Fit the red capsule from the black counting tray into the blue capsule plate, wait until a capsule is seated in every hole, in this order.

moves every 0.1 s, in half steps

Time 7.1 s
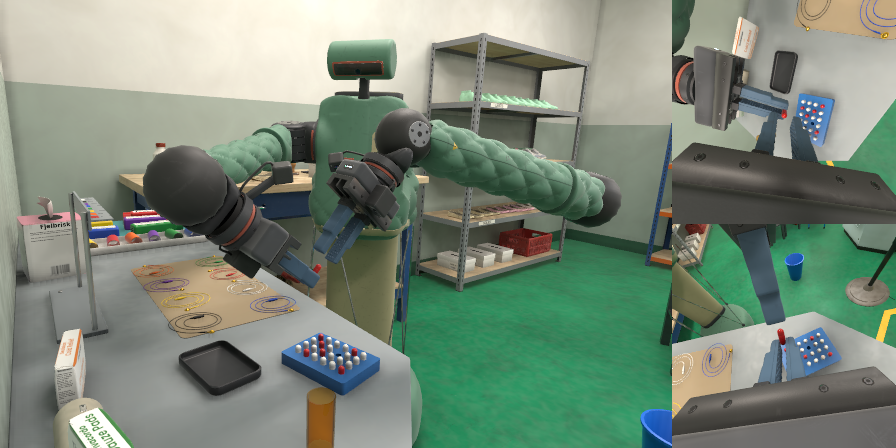C512 R492550389562564545559500419008e418524486 L496542392448576462557564551019e633527472

hold
L492506496
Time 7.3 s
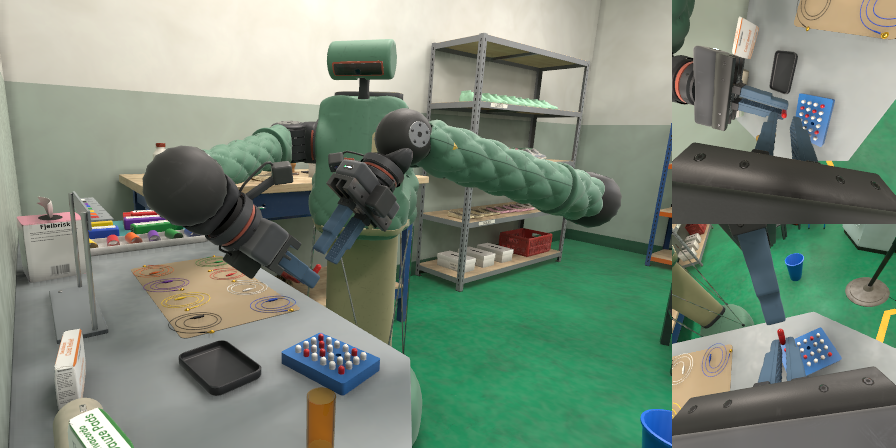C512 R492550389562564545559500419008e419524486 L496542392448576462557564551019e633527472

L487516492
L485518493
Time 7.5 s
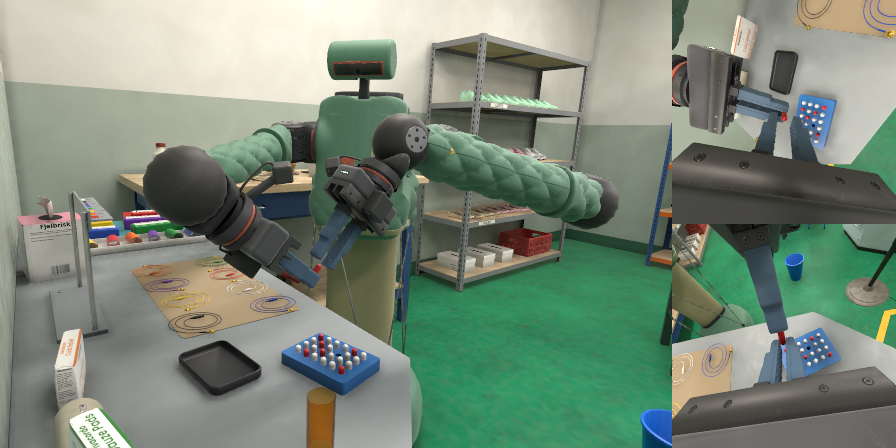C512 R492550389562564545559500419008e419524486 L494544391448576462557564552019e632528472

L490512495
R499496504
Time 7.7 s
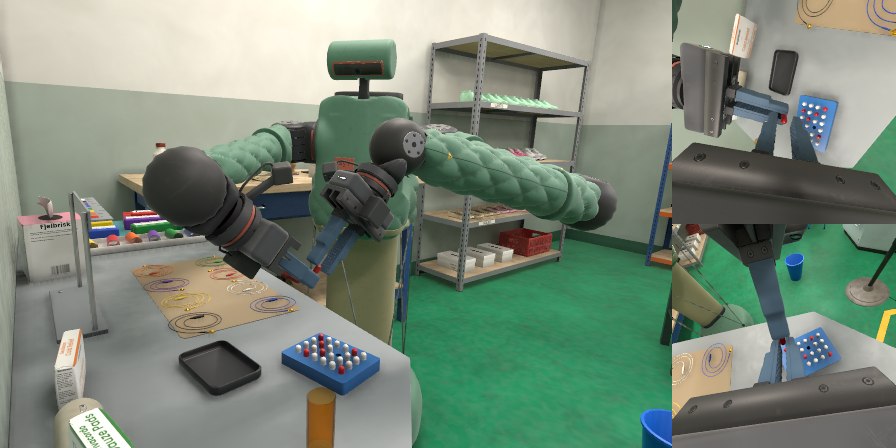C512 R492550389562564545559500419008e419524486 L494546390448576462557564552019e631529471

L496498501
hold
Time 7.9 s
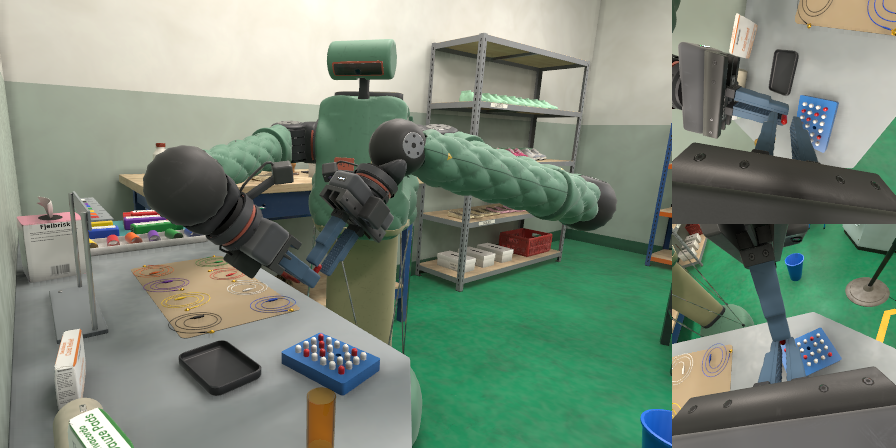C512 R492550389562564545559500419008e418524486 L494546390448576462557564551019e631529471

L497496503498500501488
hold
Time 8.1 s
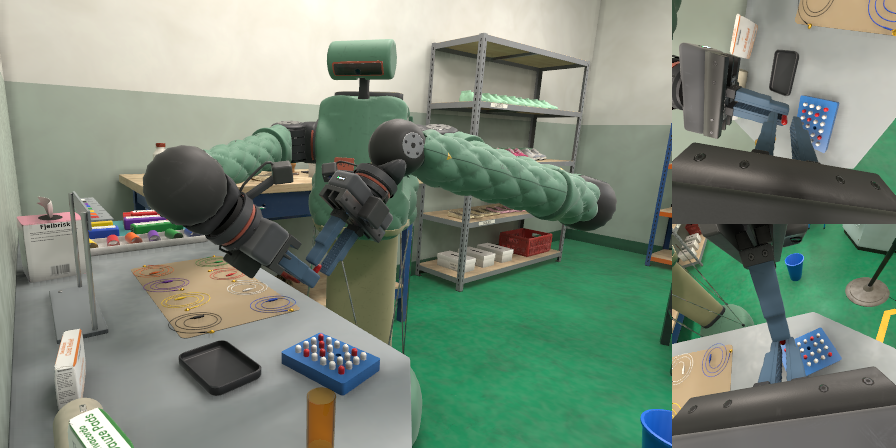C512 R492550389562564545559500419008e418524486 L493546390447576462556565551019e631529471

hold
hold
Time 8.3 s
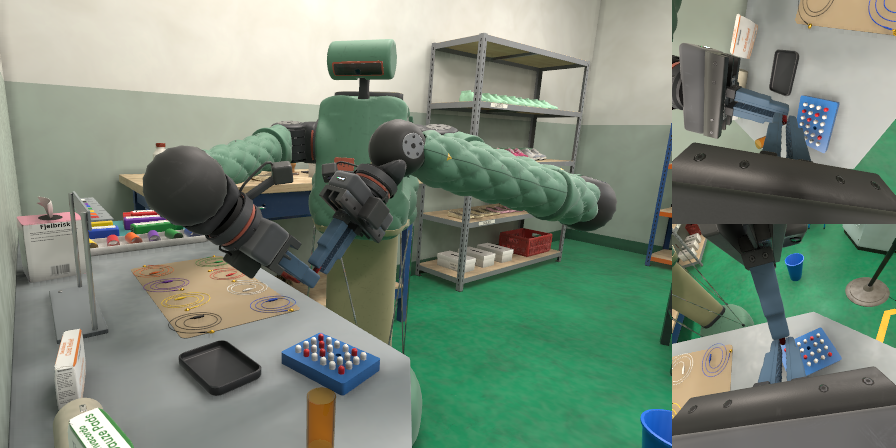C512 R492550389562564545559500419008e419524486 L493546390447576462556565551008e631529471

R499496504500500500514
hold
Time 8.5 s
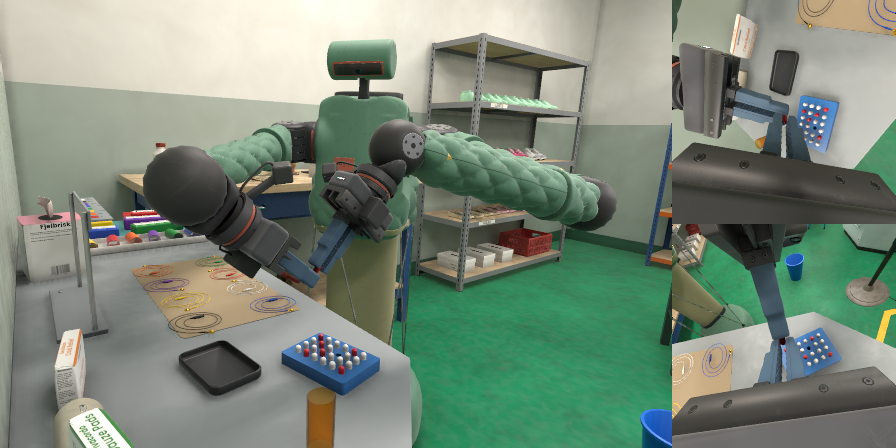C512 R492550389562564545559500419008e419524486 L493546390447576462556565551008e631529471

hold
hold
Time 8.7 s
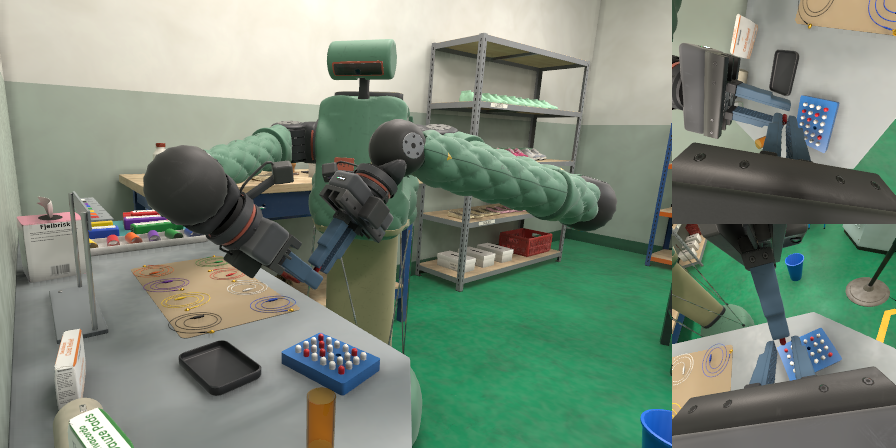C512 R492550389562564545559500419022e418524486 L494546390447576462556565551008e631529471

R496494501
R476478493
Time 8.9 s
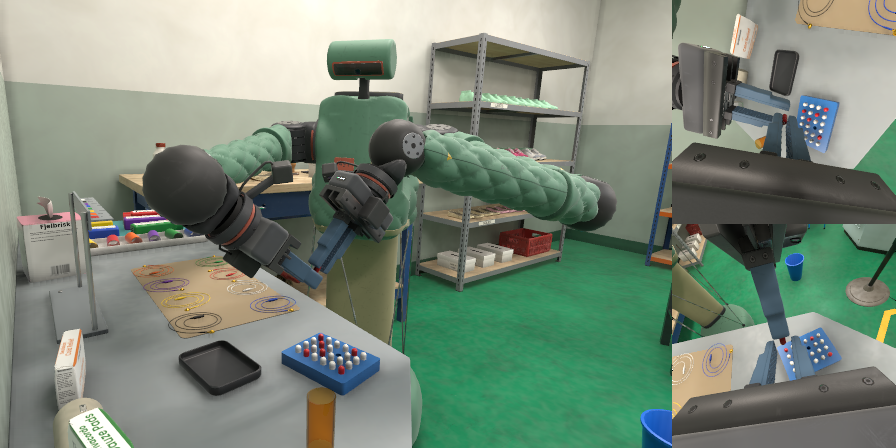C512 R491549389562564545559500419022e419524486 L493546390447576462556565551008e631529471

R452458485 L501498502502500499500
R432446488 L508500497506500492500
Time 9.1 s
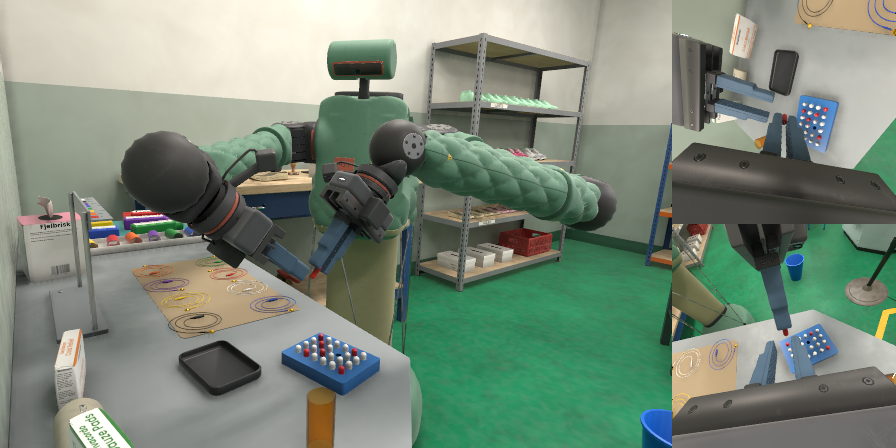C512 R486545386562564545559500419022e419521485 L494546390448576462557564552008e631529471

R427448498 L512502492511500483500
R432456505 L515508488517500475500
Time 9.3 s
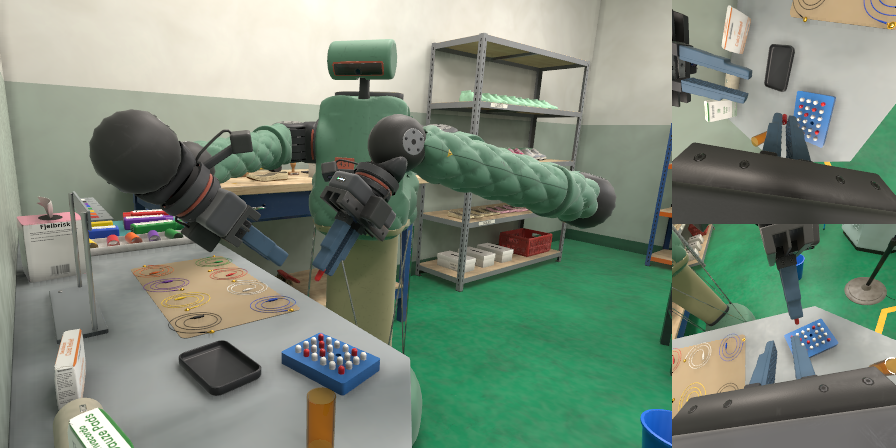C512 R478540386562564545559500419022e417518485 L495546389453582466561558554008e629527470

R448468510 L515516488522500471500
R473482507 L517520488523498469500
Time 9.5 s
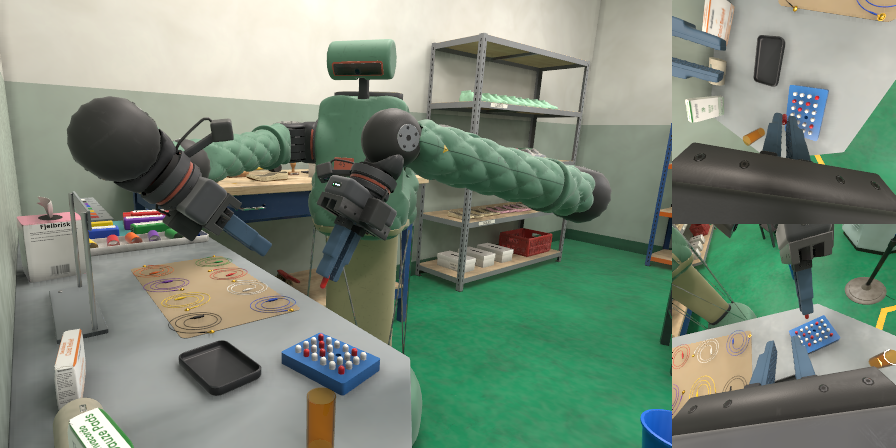C512 R474537387562564545559500419022e414517486 L497549387462588473566546559008e625524469

L516522490524498466500
L514524493522500467500e427468475
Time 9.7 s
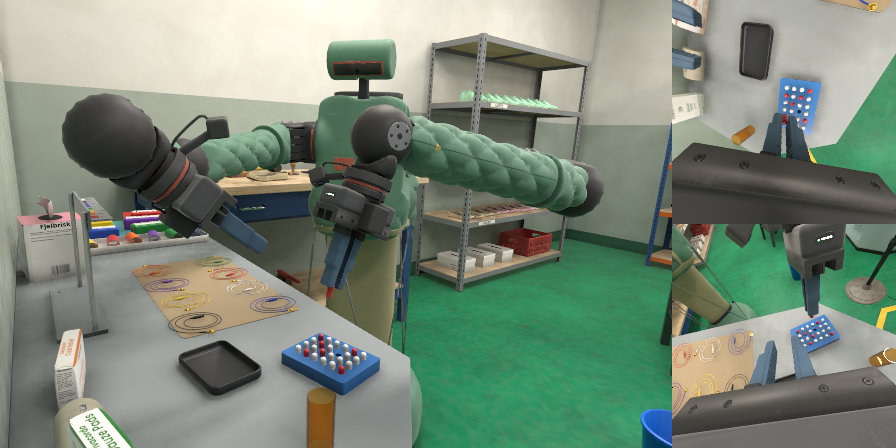C512 R473537387562564545559500419022e414516486 L499552386473594481571533563008e620521466

R501498504 L513528493522500467500e427476479
L510534492522500467500
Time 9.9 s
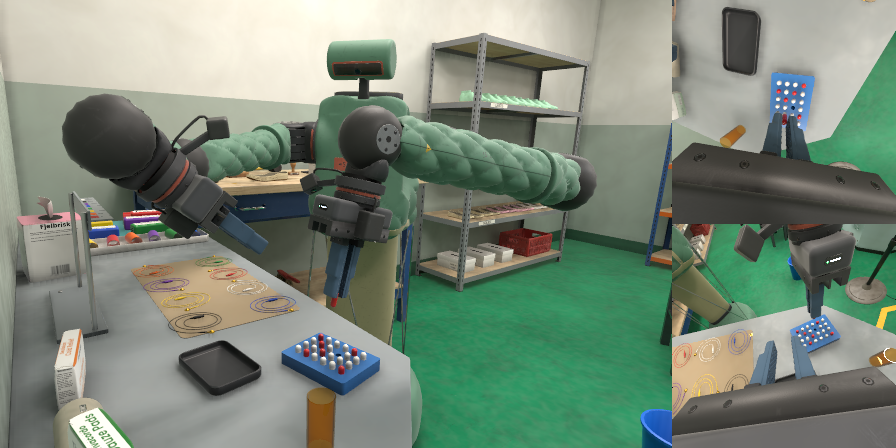C512 R473537387562564545559500419022e414516486 L500555385484598489574520565008e614517464

L509540495521498469500
L508540497517500475500
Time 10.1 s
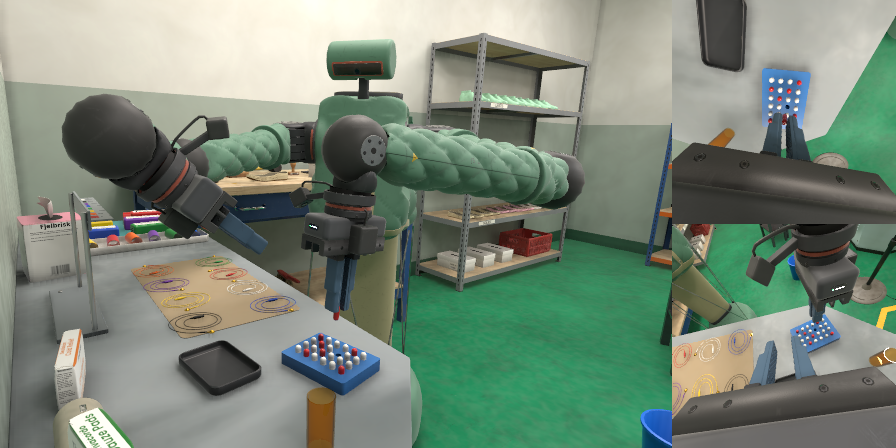C512 R473537387562564545559500419022e414516486 L501560384494600496575507566008e607517463

L506538500510500481500
L504536501505500490500
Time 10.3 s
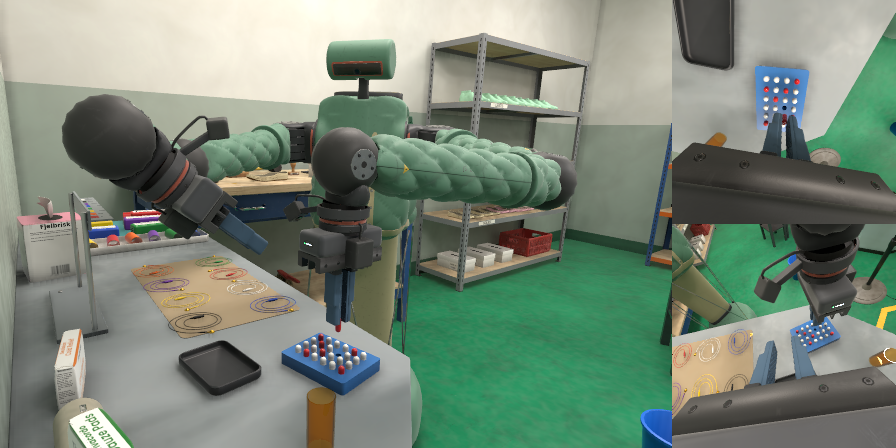C512 R473537387562564545559500419022e414516486 L502564384500600500575501566008e603517462

L502532499
L502518499
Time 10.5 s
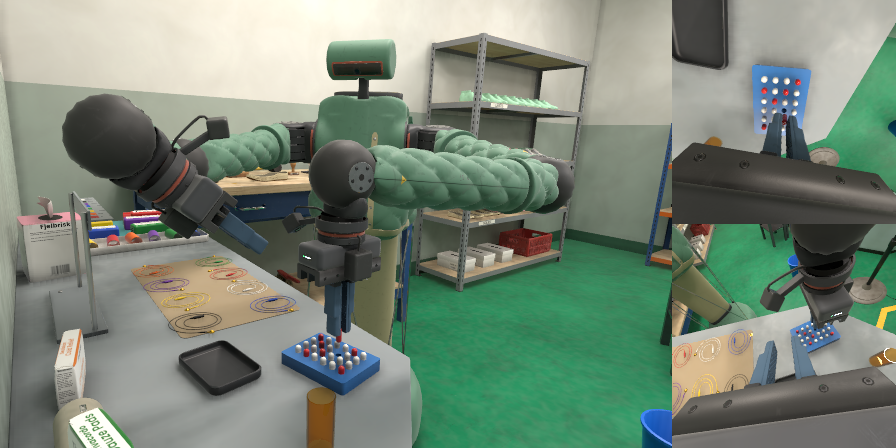C512 R473537387562564545559500419022e414516486 L502567384500600500575500566008e602519462

L501504502500500500500
hold
hold
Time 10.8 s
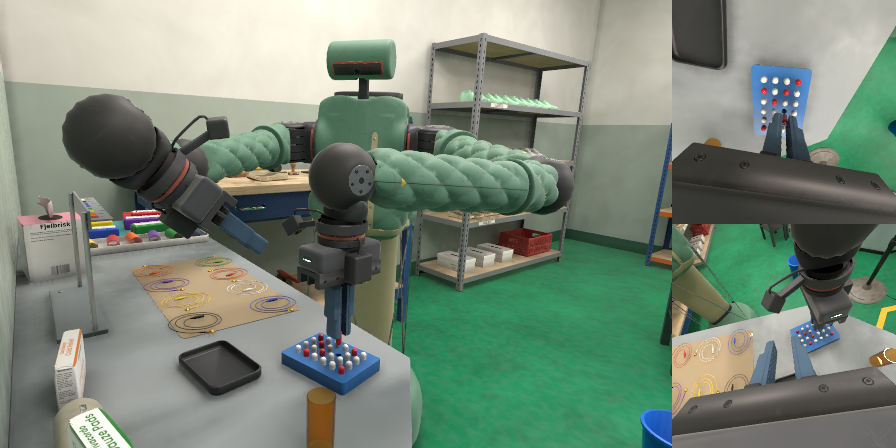C512 R473537387562564545559500419022e414516486 L502568384500600500575500566008e602519462

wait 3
R499496504 L503496501
hold
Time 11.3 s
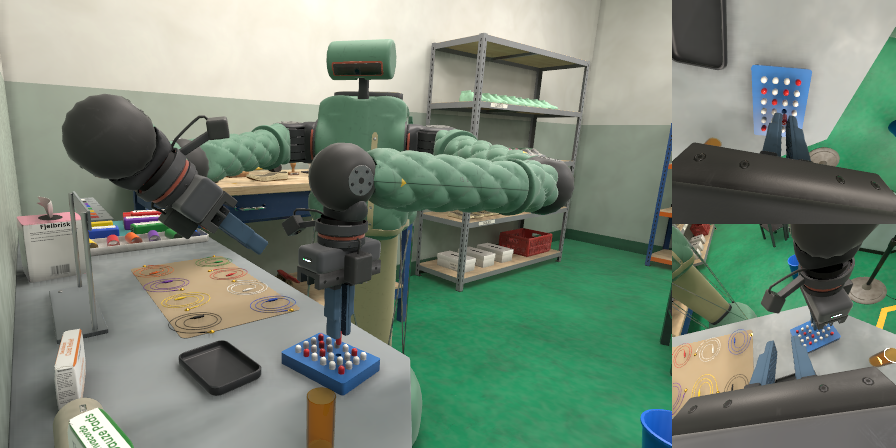C512 R473537387562564545559500419022e414516486 L502568384500600500575500566008e602519462

hold
R501498504
hold
L499500504
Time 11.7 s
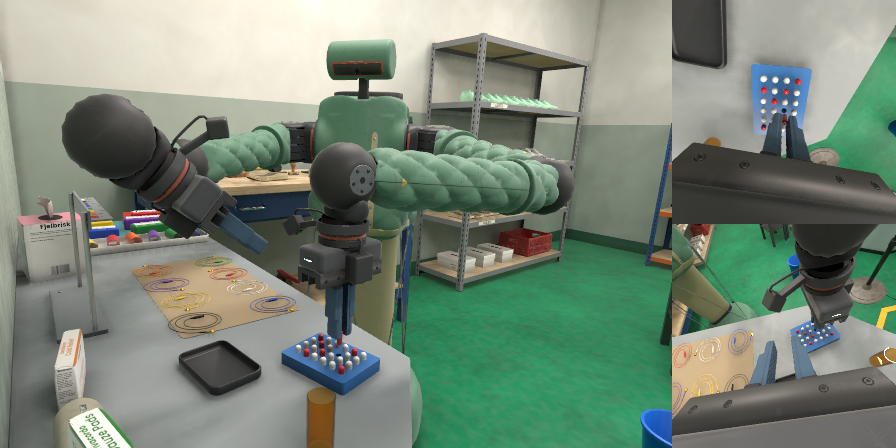C512 R473537387562564545559500419022e414516486 L502568384500600500575500566008e602519462

L499506504
L499510504
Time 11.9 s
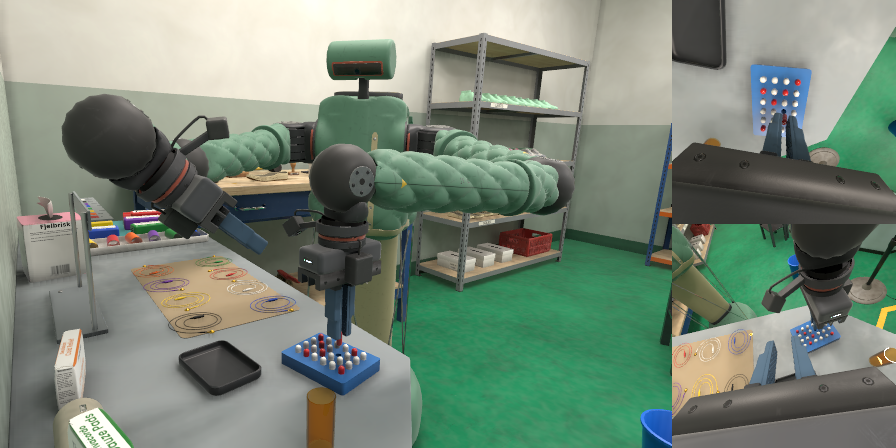C512 R473537387562564545559500419022e414516486 L502568384500600500575500566008e603520462

L499512503
L499512503e480510498
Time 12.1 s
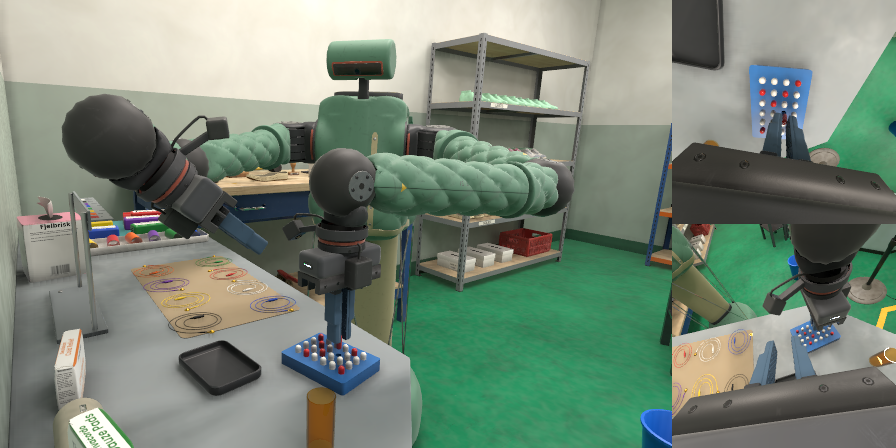C512 R473537387562564545559500419022e414516486 L502570384500600500575500566008e602520462

L501512502e483510500
L501508502e483512500
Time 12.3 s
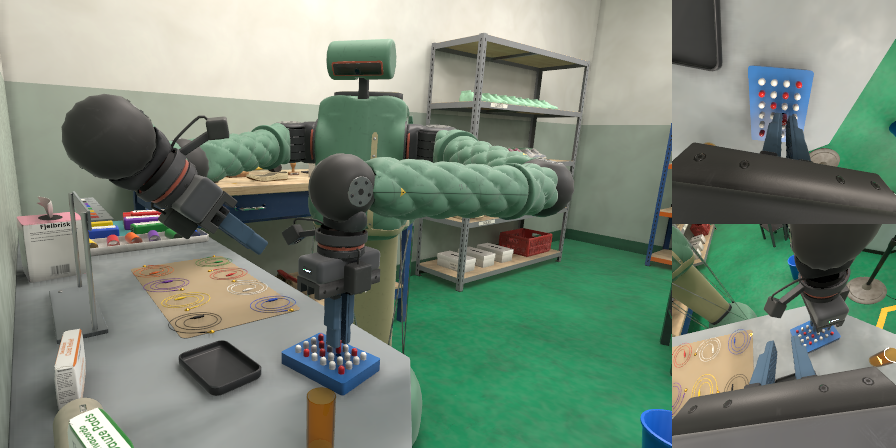C512 R473537387562564545559500419022e414516486 L502571384500600500575500566008e602520462

L501508502e480512498
hold
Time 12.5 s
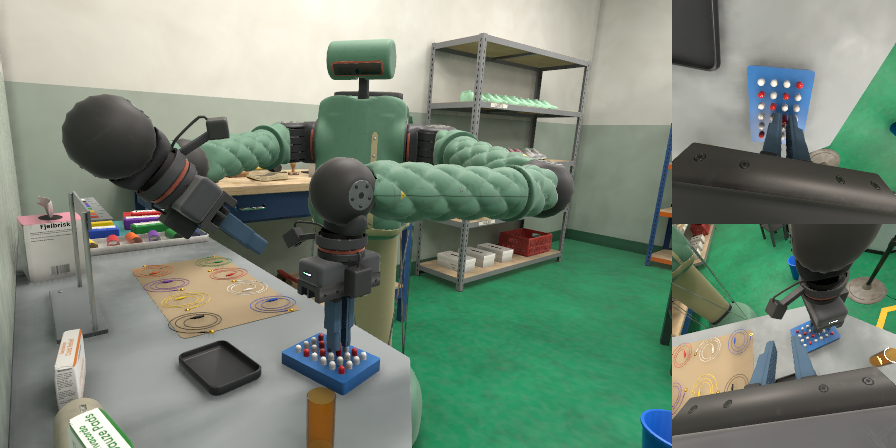C512 R473537387562564545559500419022e414516486 L502573384500600500575500566008e602521462

hold
hold
L501496502500500500509
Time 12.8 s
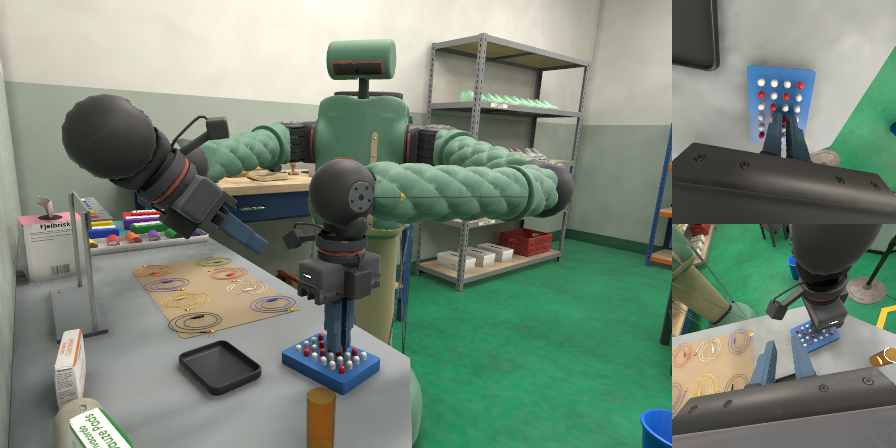C512 R473537387562564545559500419022e414516486 L502573384500600500575500566008e603521462

hold
hold
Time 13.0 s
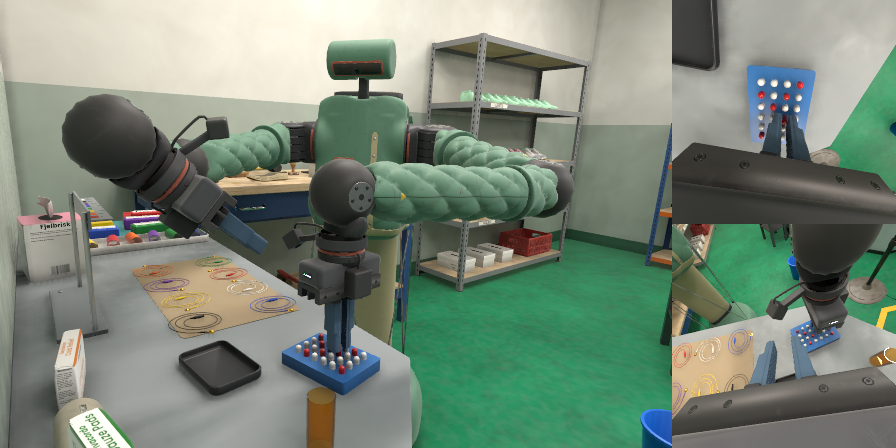C512 R473537387562564545559500419022e414516486 L502573384500600500575500566017e602521462

hold
L499486504
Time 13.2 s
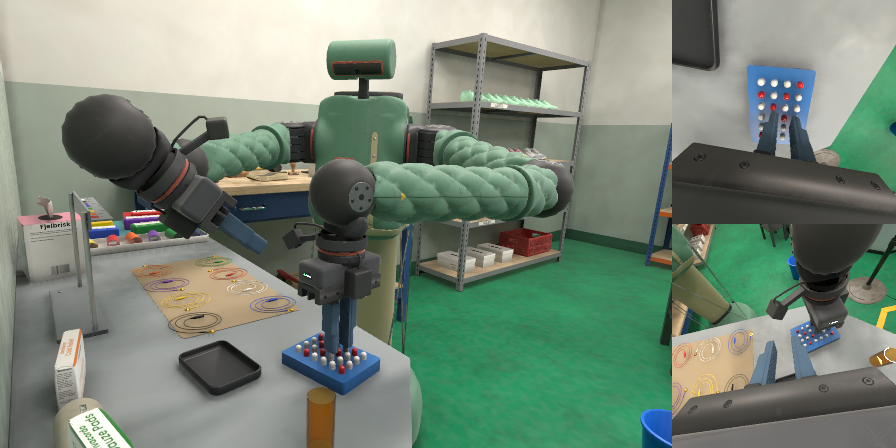C512 R473537387562564545559500419022e414516486 L502573384500600500575500566017e602521462

L499464504
L501438502
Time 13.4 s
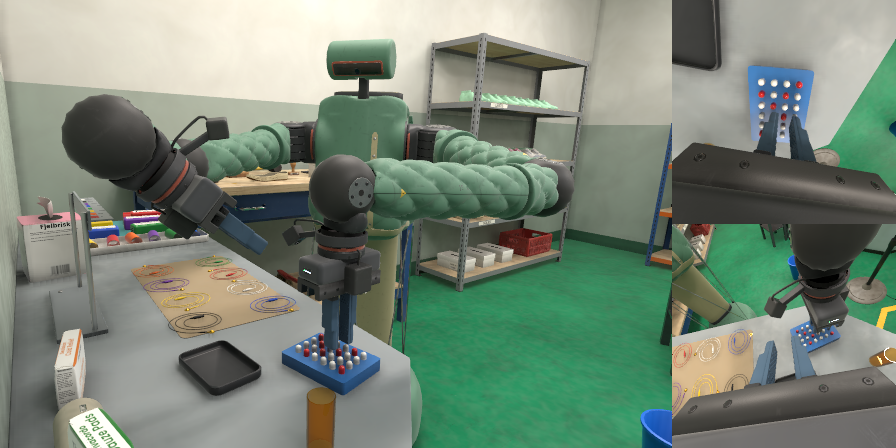C512 R473537387562564545559500419022e414516486 L502570384500600500575500566017e603520462

L501416502
L499412503e476466493
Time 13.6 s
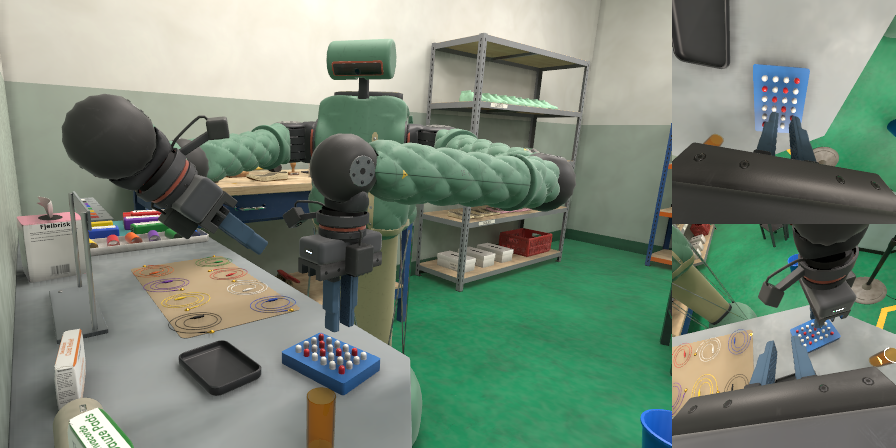C512 R473537387562564545559500419022e414516486 L502562384500600500575500566017e603516462

Re532492489 L499422503e475468496
L501450502e477480495
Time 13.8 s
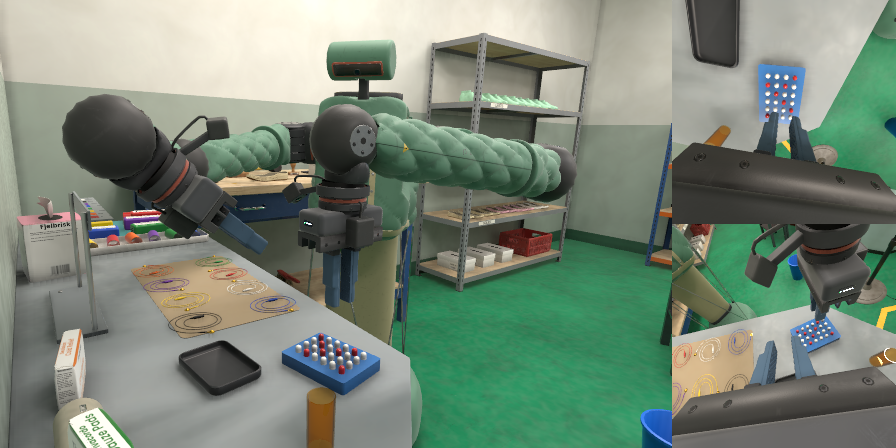C512 R473537387562564545559500419022e414516486 L502554384500600500575500566017e602512461

L501474502
hold
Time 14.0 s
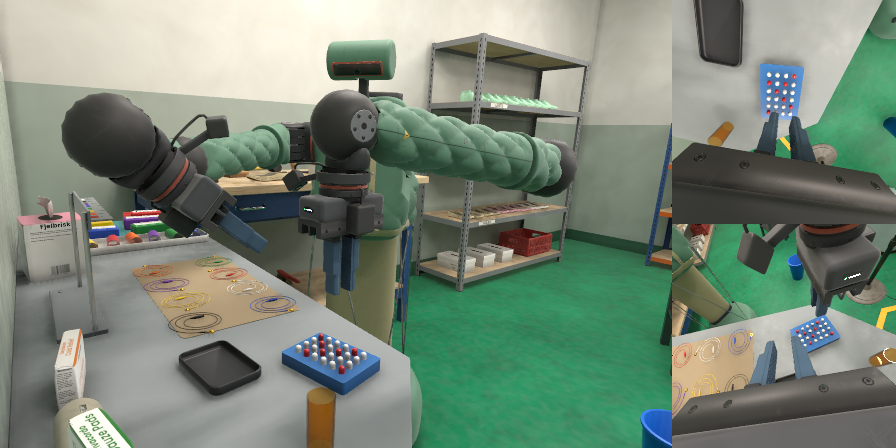C512 R473537387562564545559500419022e413515486 L502551384500600500575500566017e602510461

hold
hold
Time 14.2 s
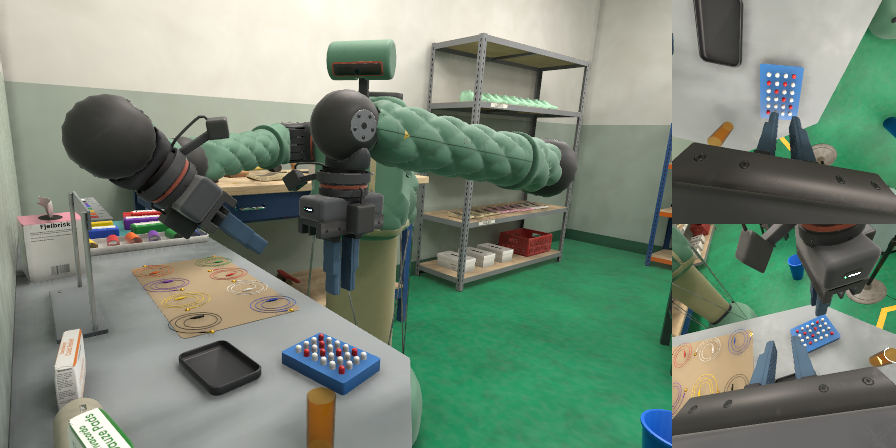C512 R473537387562564545559500419022e413515486 L502552384500600500575500566017e602510461

hold
hold
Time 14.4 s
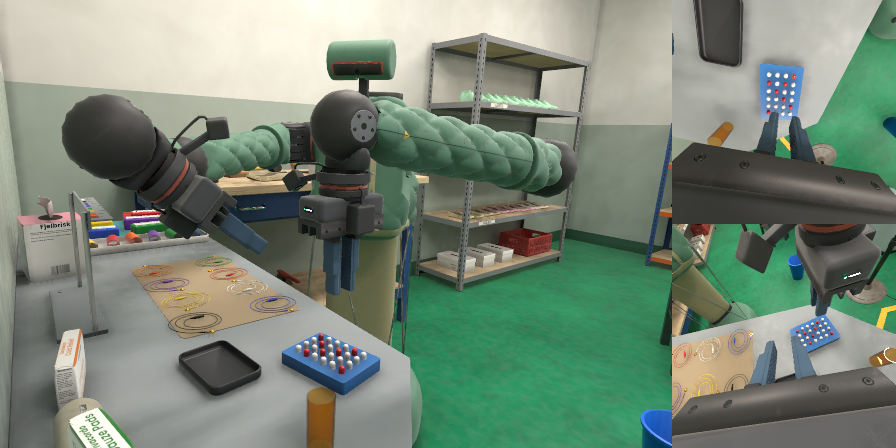C512 R473537387562564545559500419022e413515486 L502552384500600500575500566017e602510461

hold
hold
